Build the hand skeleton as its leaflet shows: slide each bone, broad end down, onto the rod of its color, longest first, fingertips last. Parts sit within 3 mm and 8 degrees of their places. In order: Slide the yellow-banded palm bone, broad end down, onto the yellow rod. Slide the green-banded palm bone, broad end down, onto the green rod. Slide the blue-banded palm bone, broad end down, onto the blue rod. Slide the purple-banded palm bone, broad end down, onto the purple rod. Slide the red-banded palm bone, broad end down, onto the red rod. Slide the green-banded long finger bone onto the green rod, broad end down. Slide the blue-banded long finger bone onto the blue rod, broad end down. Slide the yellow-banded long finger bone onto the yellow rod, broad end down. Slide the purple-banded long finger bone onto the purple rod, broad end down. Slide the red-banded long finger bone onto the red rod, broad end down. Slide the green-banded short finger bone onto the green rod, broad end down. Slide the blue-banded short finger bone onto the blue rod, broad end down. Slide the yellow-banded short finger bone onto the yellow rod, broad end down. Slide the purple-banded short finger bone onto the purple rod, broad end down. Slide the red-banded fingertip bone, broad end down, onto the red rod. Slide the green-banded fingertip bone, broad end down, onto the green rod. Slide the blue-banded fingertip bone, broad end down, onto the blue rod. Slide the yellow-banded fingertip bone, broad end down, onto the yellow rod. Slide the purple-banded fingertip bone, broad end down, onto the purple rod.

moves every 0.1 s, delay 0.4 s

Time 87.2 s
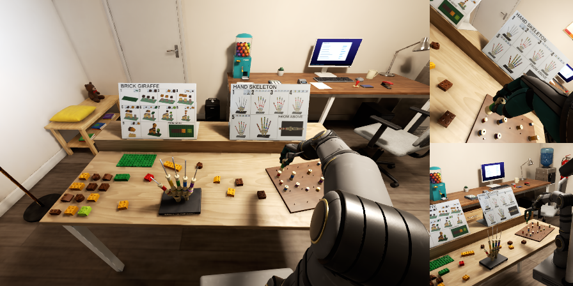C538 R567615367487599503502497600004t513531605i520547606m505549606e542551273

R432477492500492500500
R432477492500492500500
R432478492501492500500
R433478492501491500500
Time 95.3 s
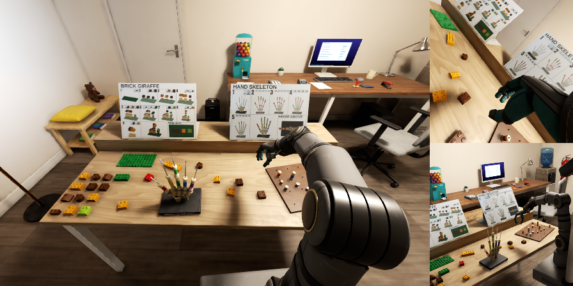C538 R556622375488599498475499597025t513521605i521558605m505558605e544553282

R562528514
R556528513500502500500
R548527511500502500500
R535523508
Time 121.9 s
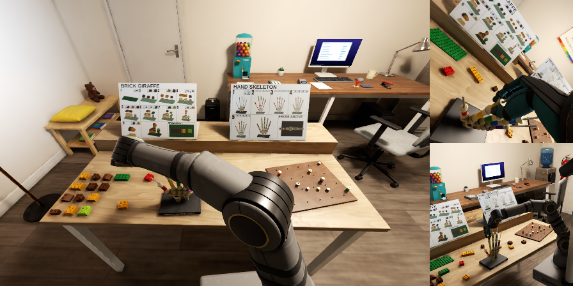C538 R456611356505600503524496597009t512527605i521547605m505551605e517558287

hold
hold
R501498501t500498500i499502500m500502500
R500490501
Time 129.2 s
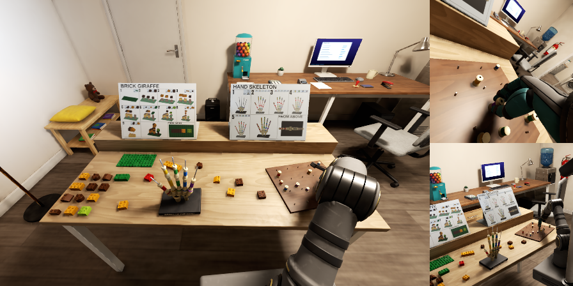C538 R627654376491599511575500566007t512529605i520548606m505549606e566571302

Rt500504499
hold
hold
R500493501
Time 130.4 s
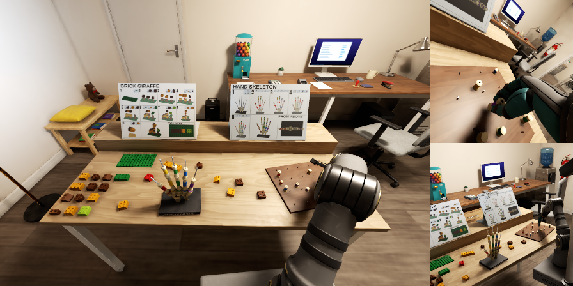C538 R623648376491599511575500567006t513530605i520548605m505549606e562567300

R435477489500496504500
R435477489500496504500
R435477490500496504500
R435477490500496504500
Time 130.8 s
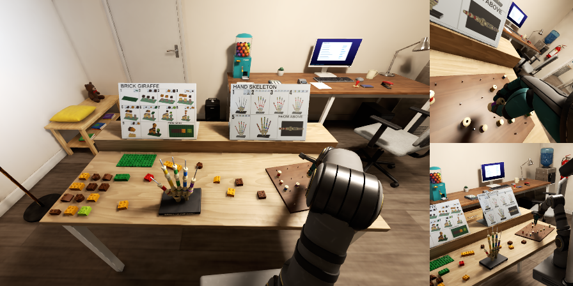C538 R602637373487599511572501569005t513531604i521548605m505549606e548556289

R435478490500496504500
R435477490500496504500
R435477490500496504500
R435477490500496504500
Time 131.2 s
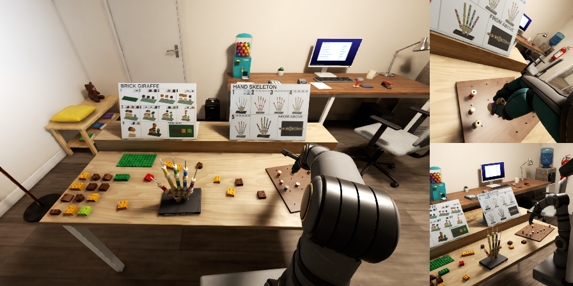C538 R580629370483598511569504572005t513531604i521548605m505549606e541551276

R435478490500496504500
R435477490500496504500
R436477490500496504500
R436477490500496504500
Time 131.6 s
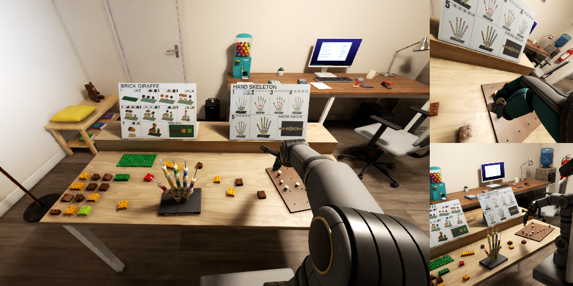C538 R560622367479597511566506575005t513531604i521548605m505549606e540550267

R436478490500496503500
R435478490500496503500
R436478490500496503500
R436478490500497504500
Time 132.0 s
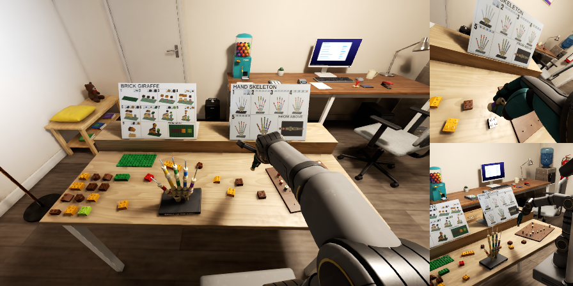C538 R537614364474596511562508578005t513531604i521548605m505549606e539550260

R439479491500497503500
R445482492500497503500
R453486493
R466492495500498502500m500496498
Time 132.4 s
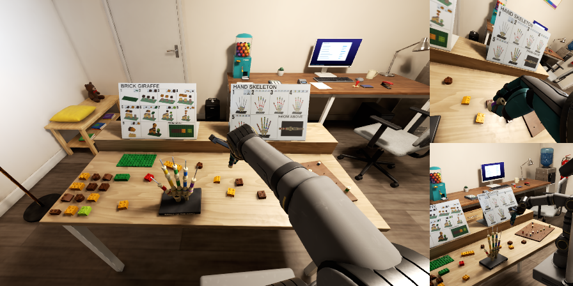C538 R515606360471595510558509581005t513531604i521548605m505549606e538550258

R478496497
R489499499
hold
hold
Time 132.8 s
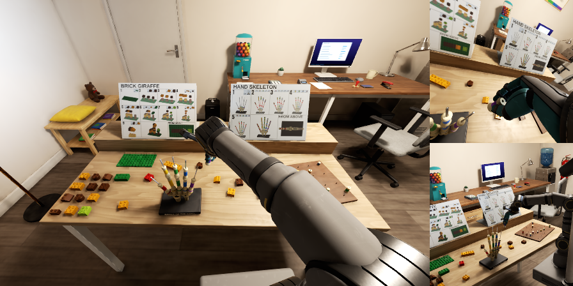C538 R494600357468594509555511583005t513531604i521548605m505549606e536550262

hold
hold
hold
hold
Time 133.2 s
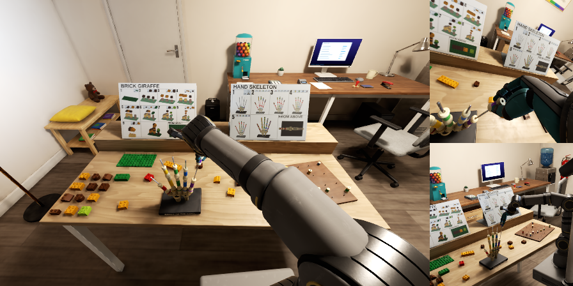C538 R489599357467594509555511583005t513530604i521548605m506549605e535550263

hold
hold
R502500501
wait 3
R500503500498500498500
R499506500497500496500
R498508500497500496500
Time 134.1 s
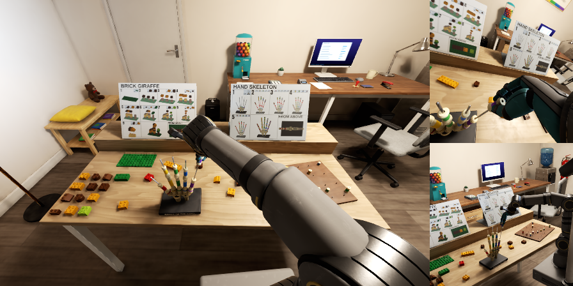C538 R490599357467594509555511583005t513530604i521548605m506549605e535550263

R497510501
R496513501499499499500
R495518501
R493527500
R491533500
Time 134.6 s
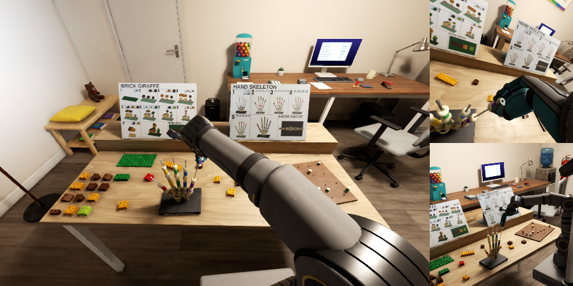C538 R489601357470595506555512583005t513530604i521548605m506549605e535550265

R491535500
R492532501
R494523500
R497515500
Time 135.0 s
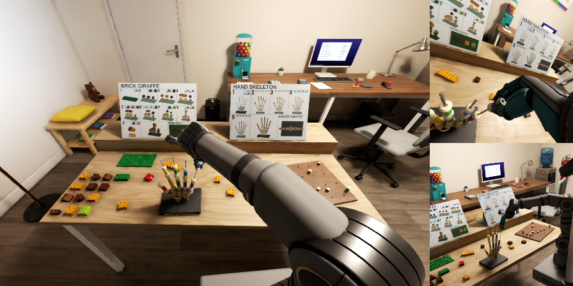C538 R487608356471595505554512583005t513530604i521548605m506548605e534550268

R499507501
hold
hold
hold
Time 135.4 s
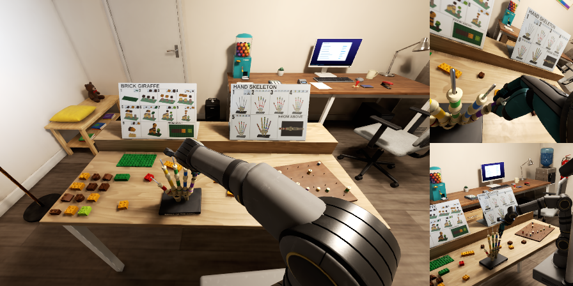C538 R484618356471595505554512583005t513530604i521548605m506548605e532551271

Rt500504499i499499500m500498499
Rt500501500m500499500
Rt500499500i500501500m500501500
Rt500499500m500502500
R501500500t500498500i501502500m500502500
Rt500498500i500503500m500503500
Rt500494500i500507500m500506500
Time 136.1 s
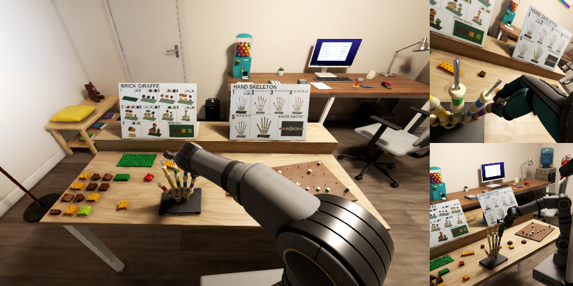C538 R484619357471595505554512583007t513529604i520548605m506549605e532551271

Rt500496500
Rt500497500
hold
R501498501t500498500i500502500m500502500
R503490501t500497500i500503500m500502500
R507478501m500502500
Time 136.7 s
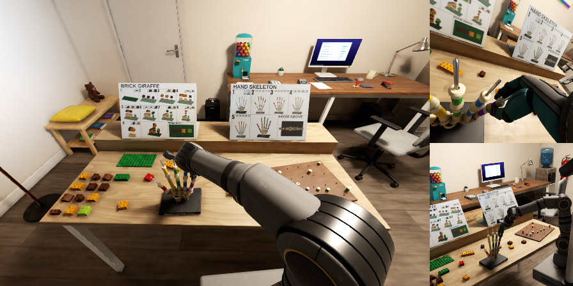C538 R484620356471595505554512583017t513524604i520554605m506554605e532551271

R513460501
R521450502500501500500
R537461508500501499500
R552484514500501498500
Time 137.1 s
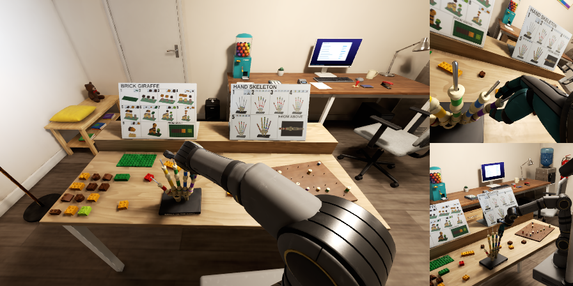C538 R484618356471595505554512583023t512522604i521557605m506557605e532551271

R563507519500501497500
R564520521500501497500
R563526521500502496500
R563529521500502496500
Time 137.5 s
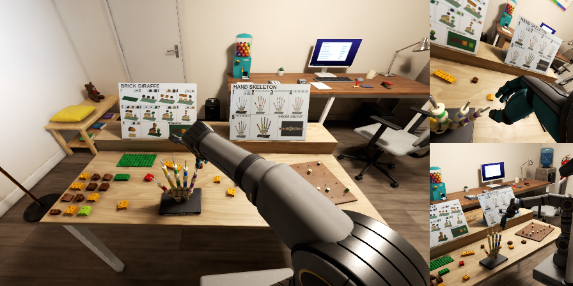C538 R495604359471596506555511583025t512521604i521558605m506558605e535550265

R563529521501502496500
R563530521501502496500
R563530520501502496500
R562530520501502496500
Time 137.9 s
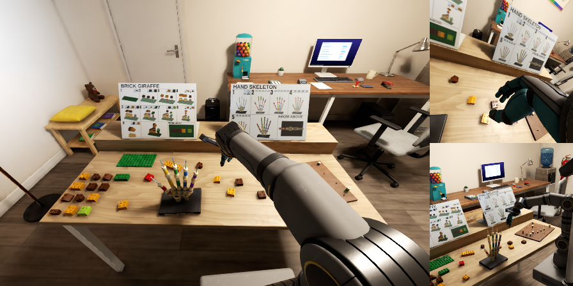C538 R514610364475597506557510582025t512521604i521558605m506558605e536550264

R562530520501502496500
R562530521501502496500
R562530521500502496500
R562530521501502496500
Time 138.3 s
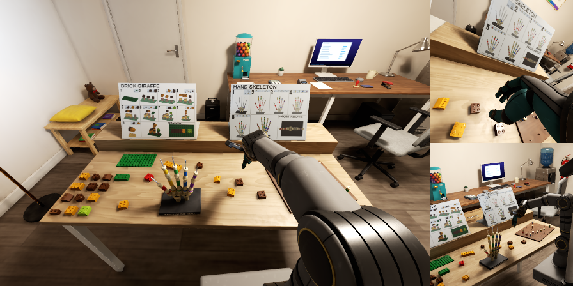C538 R536621371479598507559507581025t512521604i521558605m506558605e537550269

R561530520501502496500
R559531520501501496500
R552529519501501497500
R542527516501501497500
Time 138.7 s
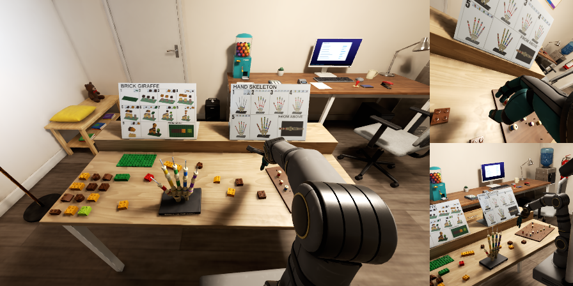C538 R560632378484598508561504579025t512521604i521558605m506558605e540553282

R528522512
R515517508
hold
R502504502
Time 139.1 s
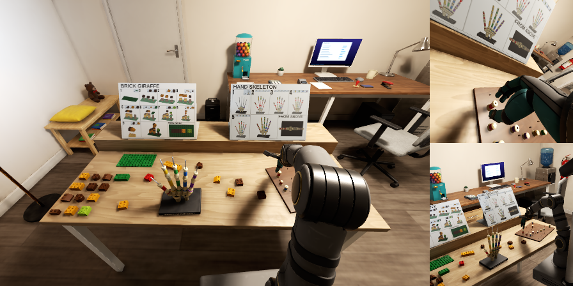C538 R577642384488599508562501579025t512521604i521558605m506558605e545557291

hold
hold
hold
hold
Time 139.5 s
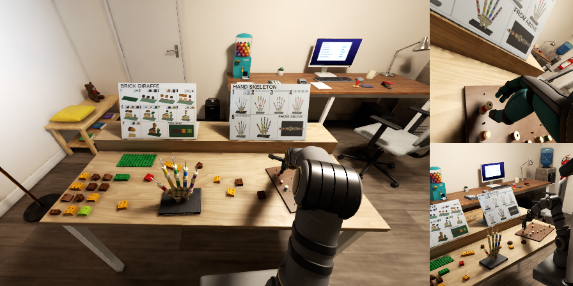C538 R582647386489599509562500578025t512521604i521558605m506558605e548561297

hold
hold
hold
R499500500
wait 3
R498507500
R496514501
R494520502
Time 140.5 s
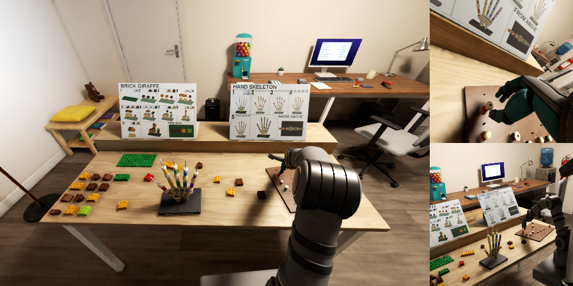C538 R582647386489599509562500578025t512521604i521558605m506558605e548561297

R495519503
R496513502
hold
hold
Rt500503500i499497500m500497500
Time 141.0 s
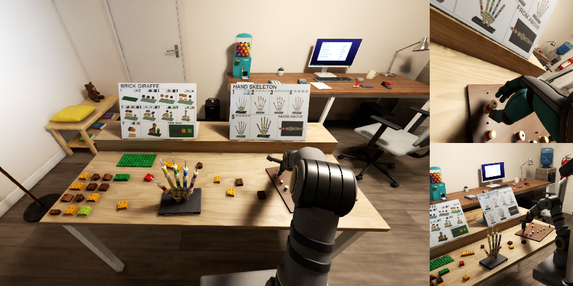C538 R581652387489599509562500578025t512521604i521558605m506558605e547562300

Rt500506500i499495500m500495500
hold
Rt500505500i500495500m500495500
Rt500504500i500495500m500495500
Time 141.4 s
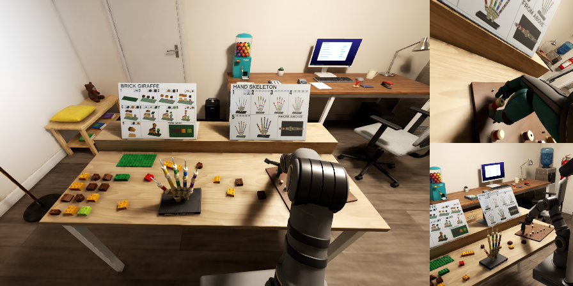C538 R580654387489599509562500578024t512521604i520558605m506558605e547563301

Rt500504500i500495500m500495500
Rt500504500i500495500m500495500
Rt500499500i500495500m500499500
Rt500499500i500495500
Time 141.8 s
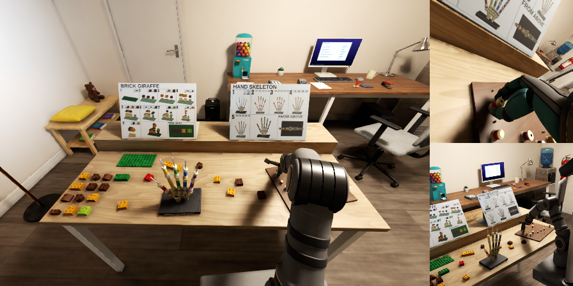C538 R580654387489599509562500578013t513527604i520553605m506552605e547563301

Rt500503499i500499499m500498499
Rt501508498i500499499m499496498
hold
Rt501506499m500497499
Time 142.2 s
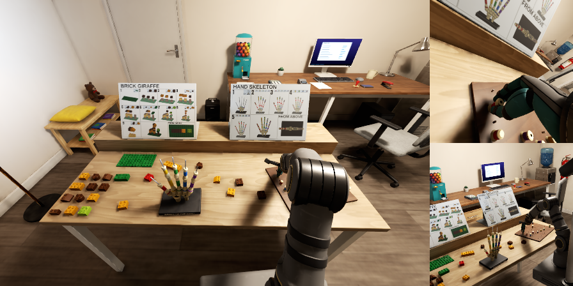C538 R580654387489599509562500578008t513528605i520548606m506549606e547563301

hold
Rt500504499i499498499
hold
hold
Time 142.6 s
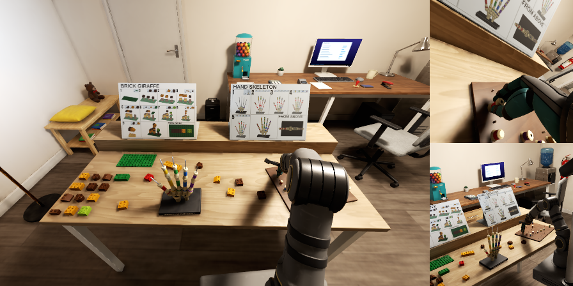C538 R580654387489599509562500578006t513530604i520548605m505548605e547563301

R500493500
R499486500
R491476496500499499500
R481471490499498498500
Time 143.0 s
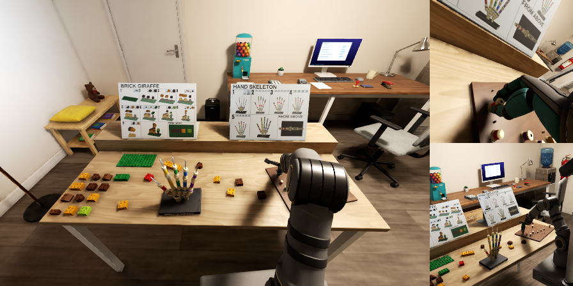C538 R580654387489599509562500578006t513529605i520548605m506548605e547563301

R465468483499496496500
R454469477499495496500t500505499
R446471474499494495500
R443473472498494495500t500506498i499497499
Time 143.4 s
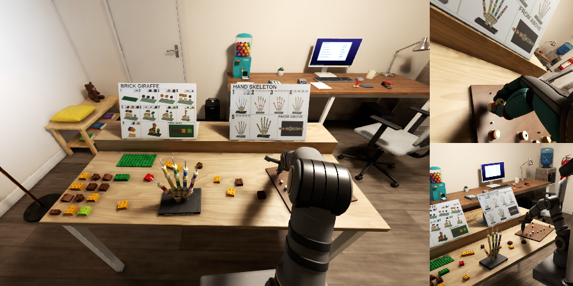C538 R578648386490599509562499579006t513529605i520548605m506548605e545560297

R442475472498493494500m499496498
R441475471498493494500t501506498
R442476471498493494500
R441476471498493494500
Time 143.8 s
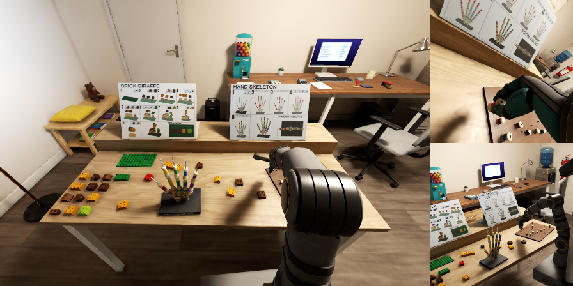C538 R563638379494600508557497582006t513530605i520548605m506548605e538555288

R441476472498493493500
R441476472498493493500
R441476471498492493500
R441476471498492493500
